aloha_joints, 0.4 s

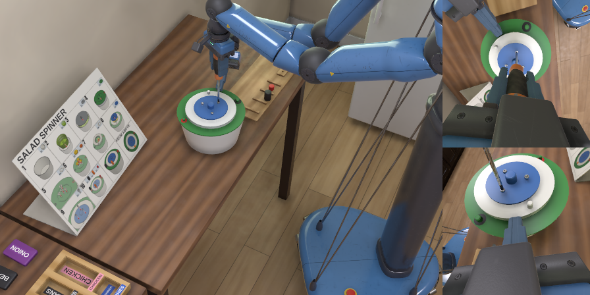R joints 27 20 68 55 -96 -97, 558 -257 132, 26 78 -57, 95 -32 1, 0. L joints -39 52 55 1 -106 -110, 565 -178 277, 0 -2 -100, -52 86 -2, 30. Torso joints 832. Base. Camera 651 1219 1458, -5 -67 -74, -100 6 0
[-0.675, 0.912, 0.952, 0.016, -1.854, -1.919, 0.32, 0.473, 0.342, 1.194, 0.957, -1.671, -1.689, 0.00, 0.832, 0.000, 0.000, 0.000]

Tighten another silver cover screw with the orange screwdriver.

[-0.673, 0.924, 0.919, 0.015, -1.847, -2.835, 0.00, 0.469, 0.345, 1.179, 0.948, -1.662, -1.693, 0.00, 0.831, 0.000, 0.000, 0.000]
